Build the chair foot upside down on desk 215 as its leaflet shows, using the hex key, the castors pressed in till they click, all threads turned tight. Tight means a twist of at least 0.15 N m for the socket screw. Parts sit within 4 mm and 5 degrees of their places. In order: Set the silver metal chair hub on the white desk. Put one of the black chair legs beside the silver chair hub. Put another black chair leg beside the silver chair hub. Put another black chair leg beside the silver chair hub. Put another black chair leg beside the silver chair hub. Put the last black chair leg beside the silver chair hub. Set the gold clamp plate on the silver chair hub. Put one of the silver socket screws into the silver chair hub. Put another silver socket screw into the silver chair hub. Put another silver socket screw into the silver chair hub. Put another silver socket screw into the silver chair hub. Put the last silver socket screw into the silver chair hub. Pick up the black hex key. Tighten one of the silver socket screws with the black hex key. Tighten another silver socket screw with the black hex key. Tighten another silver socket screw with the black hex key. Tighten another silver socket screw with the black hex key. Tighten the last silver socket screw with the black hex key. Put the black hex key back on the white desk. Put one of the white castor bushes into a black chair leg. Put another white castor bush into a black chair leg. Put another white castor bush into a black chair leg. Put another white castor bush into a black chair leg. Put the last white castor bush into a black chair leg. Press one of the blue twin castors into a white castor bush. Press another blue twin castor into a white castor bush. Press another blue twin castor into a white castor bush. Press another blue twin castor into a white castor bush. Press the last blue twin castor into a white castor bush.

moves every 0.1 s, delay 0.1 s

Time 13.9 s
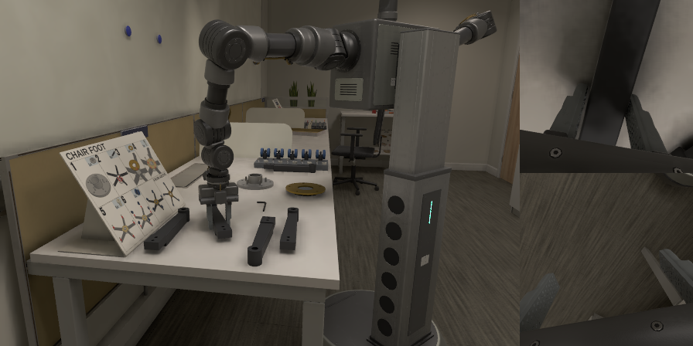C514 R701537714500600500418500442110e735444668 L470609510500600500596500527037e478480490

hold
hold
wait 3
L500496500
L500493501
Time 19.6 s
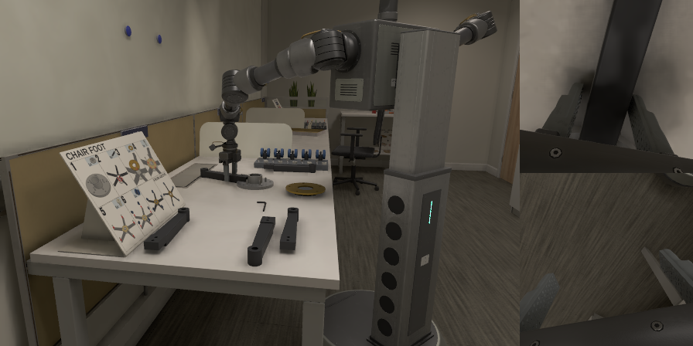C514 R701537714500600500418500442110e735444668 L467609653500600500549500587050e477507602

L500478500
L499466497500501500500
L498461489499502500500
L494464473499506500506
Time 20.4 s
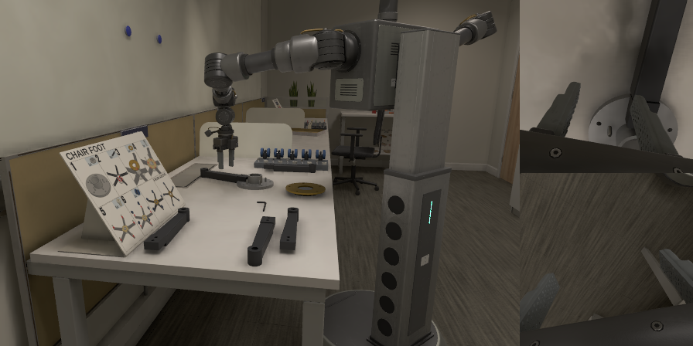C514 R701537714500600500418500442110e735444668 L463591634499600500561500579056e464493584

L485500423499516499500
L485500426500516500500
L485500425499516500500
L484500424500516500500
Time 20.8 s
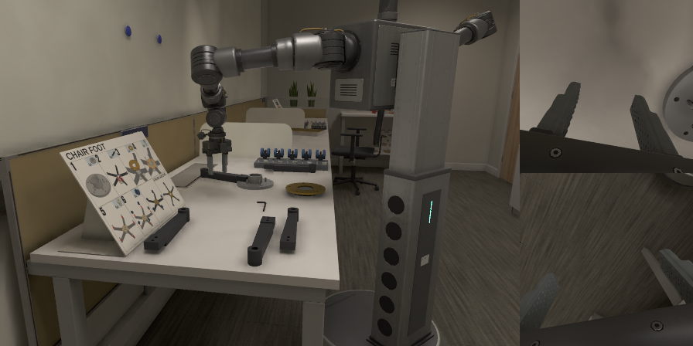C514 R701537714500600500418500442110e735444668 L457591605500600500576500564056e457490557

L484500424500516499500
L484501424500516499500
L485500426500516500500
L485500426500516500500
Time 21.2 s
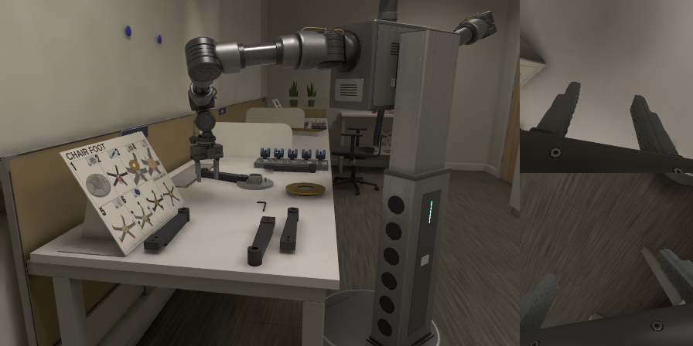C514 R701536714500600500418500442110e735444668 L451591577500600500588500547056e459487530

L485500426500516500500
L485500424499516500500
L485500425500516500500
L485500425500516500500
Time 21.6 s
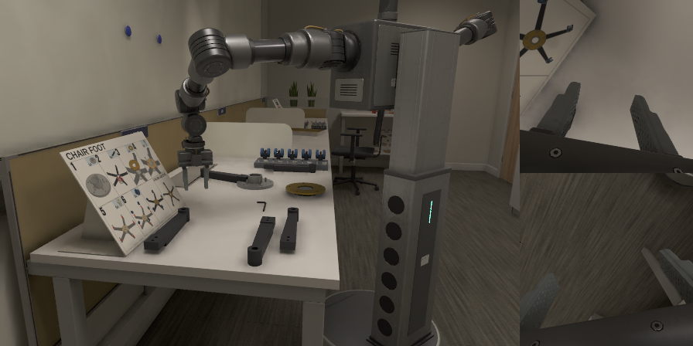C514 R701537714500600500418500442110e735444668 L445591549500600500596500527056e467484508

L484500424500517500500
L484500425500517501500
L484500426500516501500
Re501500500 L485502427500516500500e515497481
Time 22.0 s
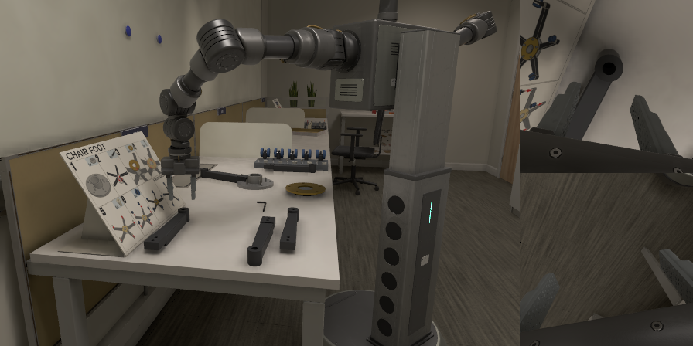C514 R701537714500600500418500442110e735444668 L440591520500600500600500506056e475481493

L485504430499515500500
L488510441500513500500
L491517458499509501500
L495516477500505501500
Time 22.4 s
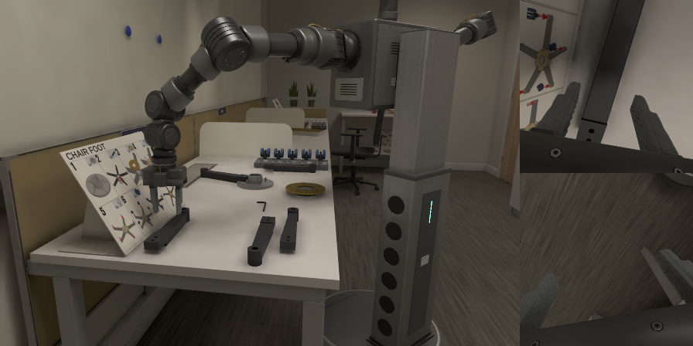C514 R701537714500600500418500442110e735444668 L434594495500600500599500488056e479480488

L498510491
L500503498500501500500
hold
hold
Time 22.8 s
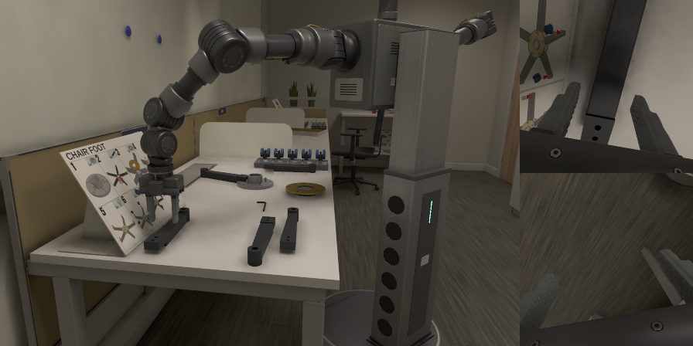C514 R701537714500600500418500442110e735444668 L434597492500600500599500484056e478482491

L500507500
L501515500
L501526500
L501531500
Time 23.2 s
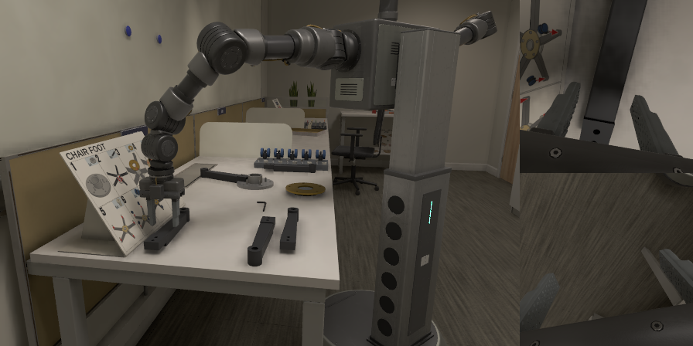C514 R701537714500600500418500442110e735444668 L434601492500600500599500484056e476483492

L501525500
L501513500
L500503500
hold
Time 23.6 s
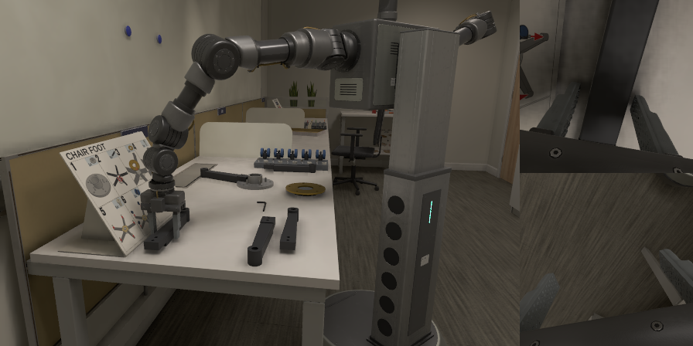C514 R701536714500600500418500442110e735444668 L434609492500600500599500484056e472487500

hold
L500500500500500500460
L500500500500500500460
L500500500500500500460
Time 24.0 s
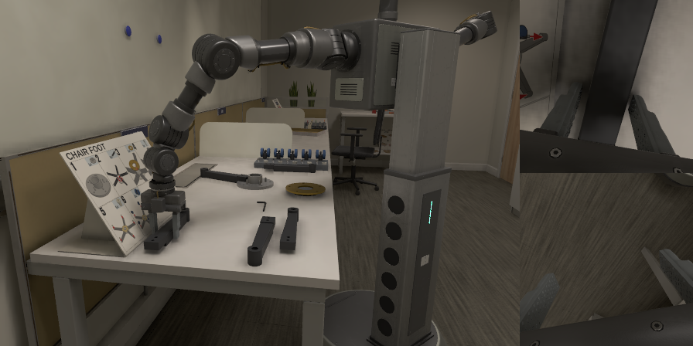C514 R701537714500600500418500442110e735444668 L434609492500600500599500484045e471487500

L500500500500500500462
hold
hold
hold
L500497500
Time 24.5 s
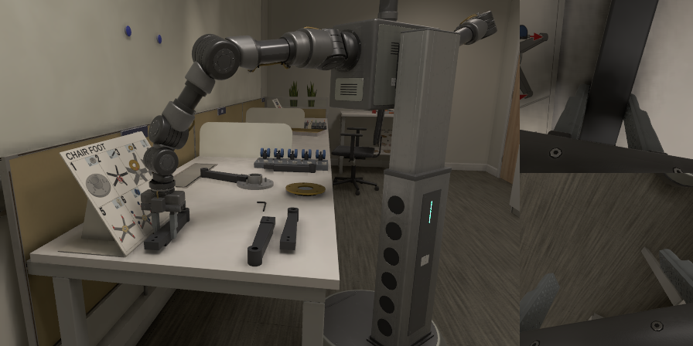C514 R701537714500600500418500442110e735444668 L434609492500600500599500484037e471487500

L500493501
L501489506500502500500
L502487516500504501500
L505486535500508501500
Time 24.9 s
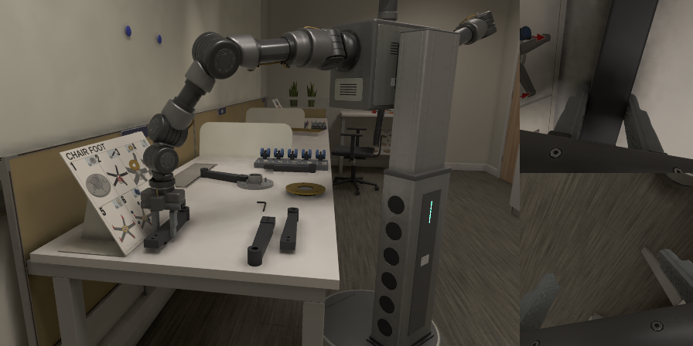C514 R701536714500600500418500442110e735444668 L434607492500600500599500484037e472486498

L507487554500512501500
L510490567500515501500
L513493571500517501500
L516494571500517501500
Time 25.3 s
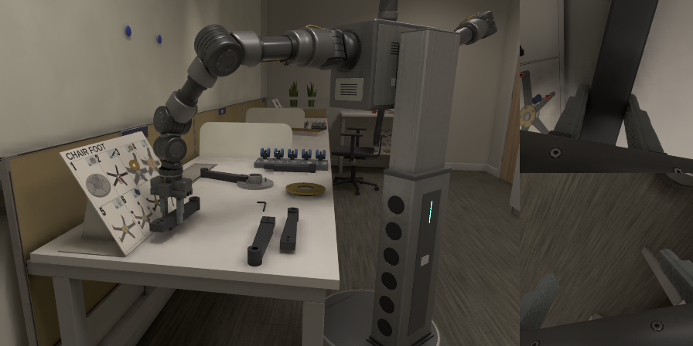C514 R701536714500600500418500442110e735444668 L436603509498600499595502470037e474484496

L519494570500517501500
L522494569500517501500
L524495568500517501500e488508525
L527495567500517501500
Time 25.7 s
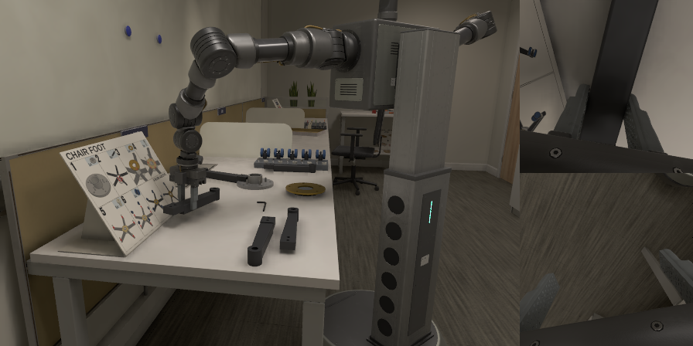C514 R701536714500600500418500442110e735444668 L443601536496600498586503449037e469485503

L530495566500517501500
L532494565500517501500
L534494564499517501500
L538495563499517501500
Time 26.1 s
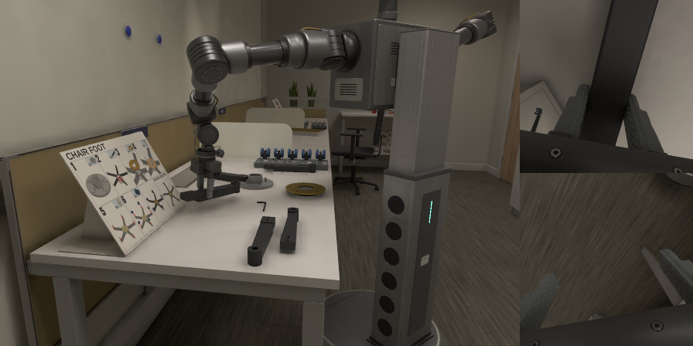C514 R701536714500600500418500442110e735444668 L454599561493600499573504432037e464489515

L540495561499517501500e487511558
L541495559499516501500
L543494558499516501500
L546494556498516501500e498509573
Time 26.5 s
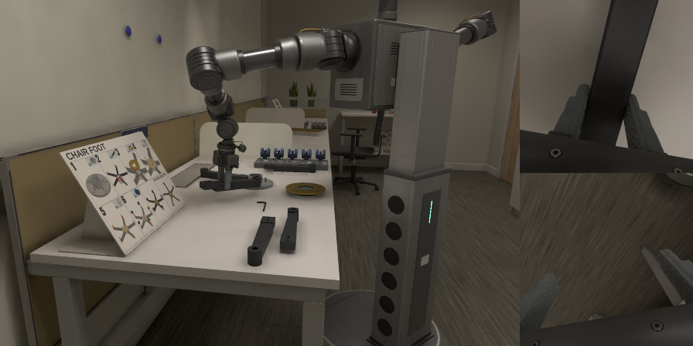C514 R701537714500600500418500442110e735445668 L469598584491600499556504417037e459494537

L548495556498516500500e503506578
L549495554498516501500e509505580
L550495552499516501500e517506578
L553495551499516501500e523498582
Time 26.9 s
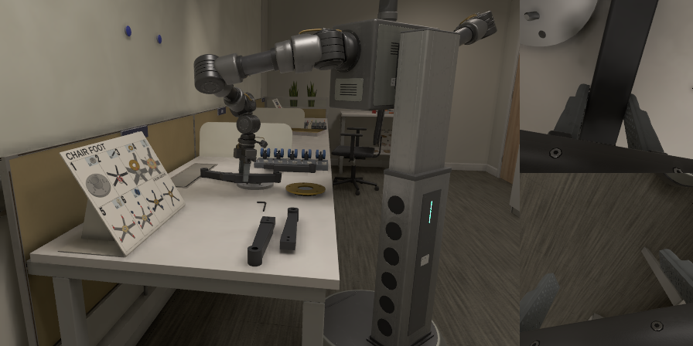C514 R701536714500600500418500442110e735444668 L486596605489599498537502407037e460497565

L552495548499515500500e530494580
L550495544498513500500e534491575
L545495538498512500500e535490564
L529496524e524491540
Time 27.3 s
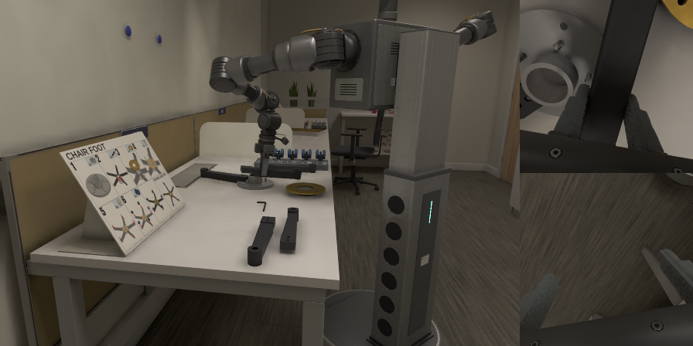C514 R701537714500600500418500442110e735445668 L505595623488599498518501402037e470496595

hold
hold
L499499499
hold
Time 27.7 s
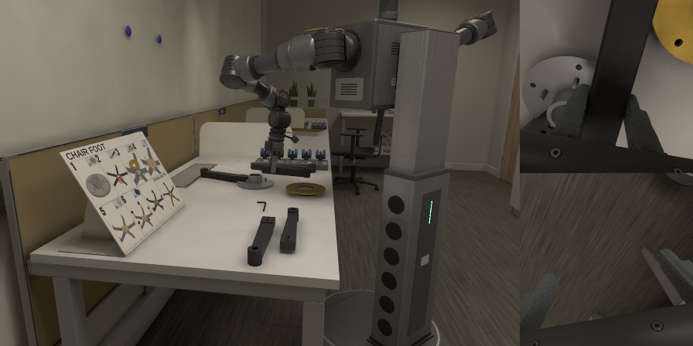C514 R702537714500600500418500442110e735444668 L513594629487599498512500401037e476494606

L506500505500501498500
L515501513501501495500
L525503521501500492500
L531506527502500489500
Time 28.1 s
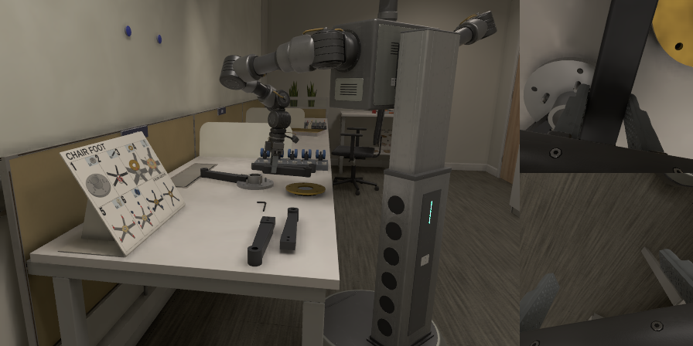C514 R701537714500600500418500442110e735444668 L515594631490599498511500401037e477494606

L530511525501500490500
L522516519501500493500
L511516510501500496500
L504513503
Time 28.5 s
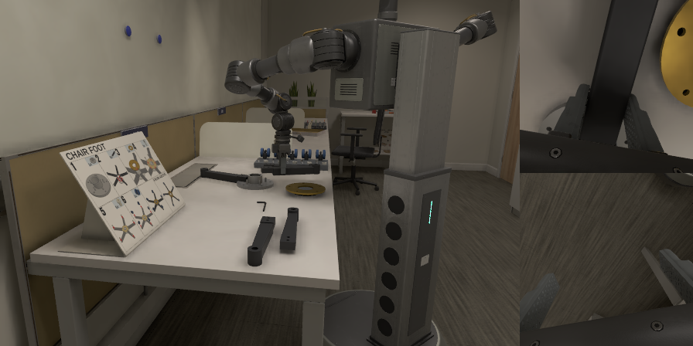C514 R701537714500600500418500442110e735444668 L525599640501600500512499401037e481499610

L500510500
L500509499
L500510500
L500512500
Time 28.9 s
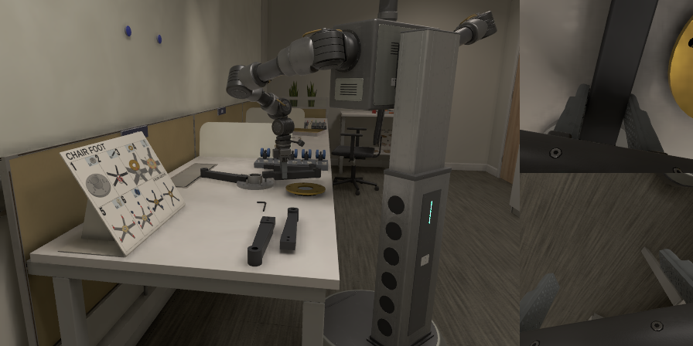C514 R701536714500600500418500442110e735444668 L526603641503600500512500401037e482503610

L499513499
L499509499
L499504499
hold
